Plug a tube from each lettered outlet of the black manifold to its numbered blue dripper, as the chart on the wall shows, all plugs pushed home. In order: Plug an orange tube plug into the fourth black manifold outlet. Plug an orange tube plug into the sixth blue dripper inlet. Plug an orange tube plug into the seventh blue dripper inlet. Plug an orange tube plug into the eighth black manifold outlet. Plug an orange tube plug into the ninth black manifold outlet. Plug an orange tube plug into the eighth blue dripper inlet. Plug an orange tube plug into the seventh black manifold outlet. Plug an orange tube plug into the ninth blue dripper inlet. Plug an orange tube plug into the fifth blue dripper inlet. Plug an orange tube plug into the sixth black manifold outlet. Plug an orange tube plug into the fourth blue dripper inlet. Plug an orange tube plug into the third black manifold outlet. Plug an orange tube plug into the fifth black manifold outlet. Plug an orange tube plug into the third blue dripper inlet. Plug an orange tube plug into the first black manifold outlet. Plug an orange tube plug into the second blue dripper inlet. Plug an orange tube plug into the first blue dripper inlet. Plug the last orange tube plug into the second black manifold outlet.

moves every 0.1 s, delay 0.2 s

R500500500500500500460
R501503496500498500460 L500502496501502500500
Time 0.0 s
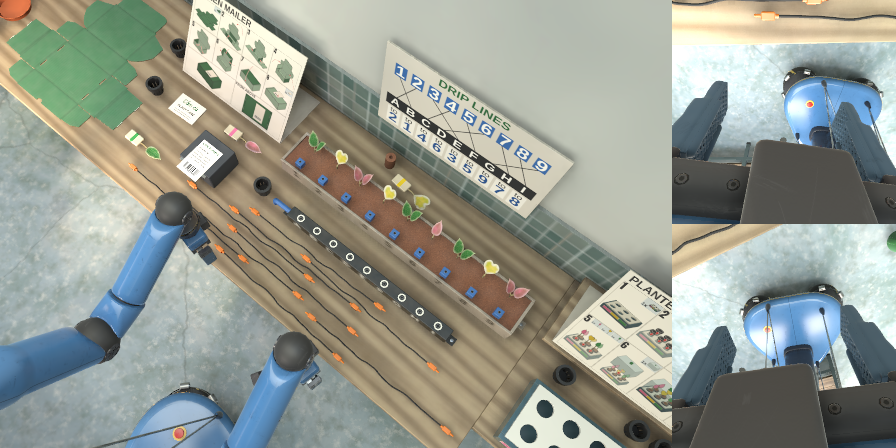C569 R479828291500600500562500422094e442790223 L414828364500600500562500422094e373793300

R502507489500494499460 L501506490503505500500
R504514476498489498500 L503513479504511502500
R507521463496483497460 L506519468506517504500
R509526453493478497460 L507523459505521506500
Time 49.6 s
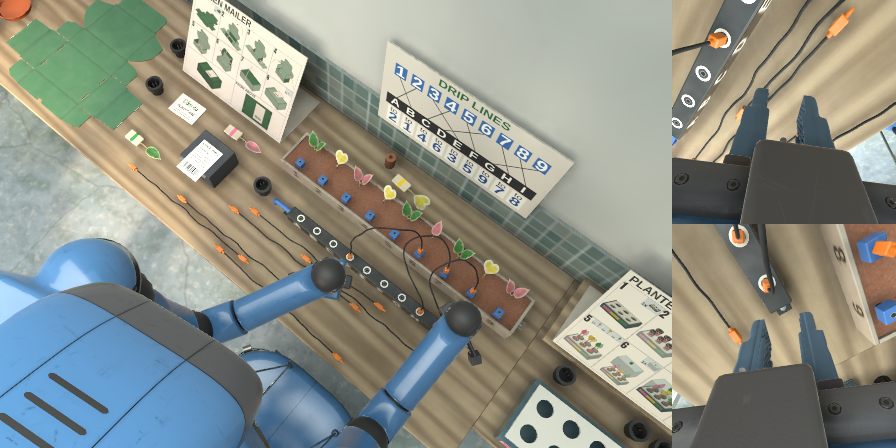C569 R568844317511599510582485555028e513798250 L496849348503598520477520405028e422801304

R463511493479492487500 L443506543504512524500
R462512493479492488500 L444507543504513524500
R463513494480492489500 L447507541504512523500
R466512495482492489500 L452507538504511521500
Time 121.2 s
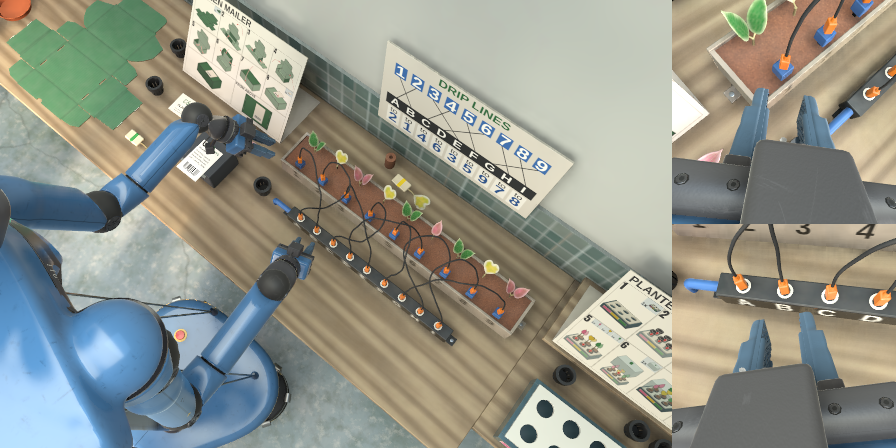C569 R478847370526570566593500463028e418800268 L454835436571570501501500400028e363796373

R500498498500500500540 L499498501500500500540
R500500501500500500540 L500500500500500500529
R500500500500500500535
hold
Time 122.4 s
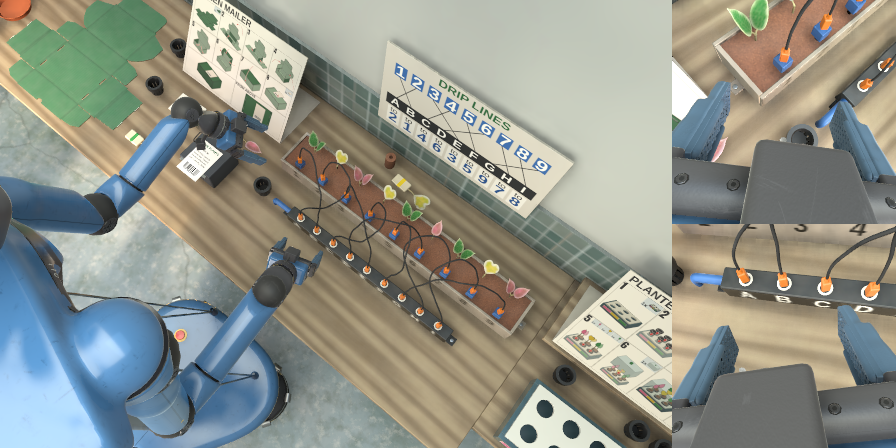C569 R477844367526570566593500463090e414799264 L451832436571570500500499400090e361797372

hold
hold
hold
hold
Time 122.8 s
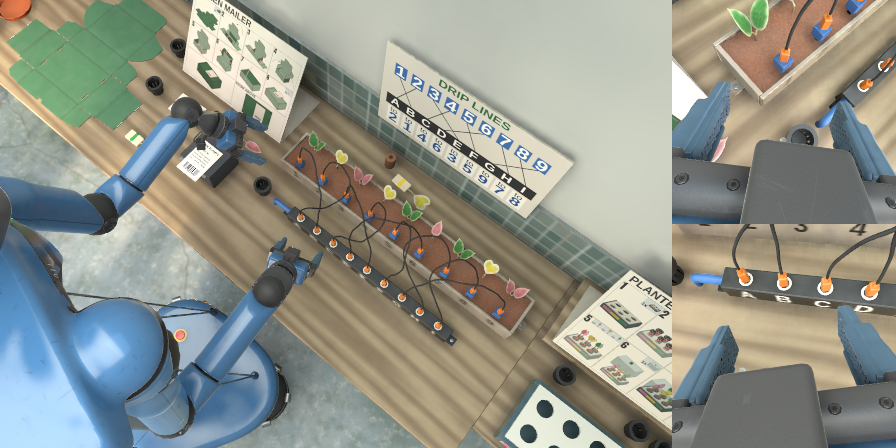C569 R477844367526570566593500463090e414799264 L451832436571570500500499400090e361797372

hold
hold
hold
hold
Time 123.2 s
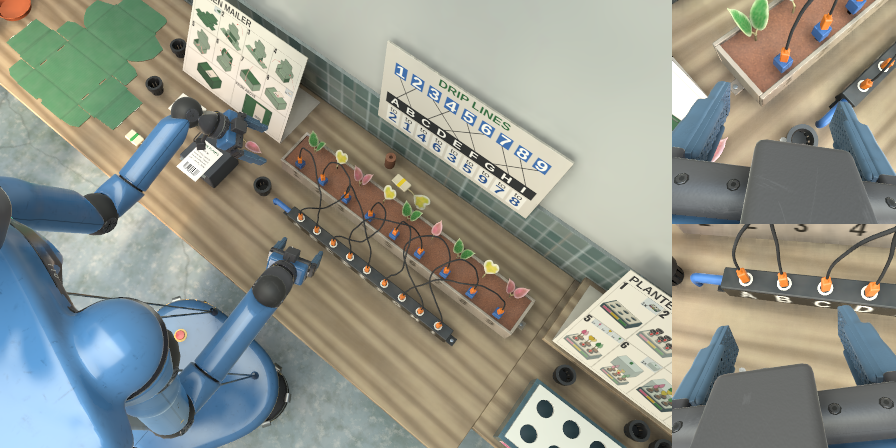C569 R477844367526570566593500463090e414799264 L451832436571570500500499400090e361797372

done
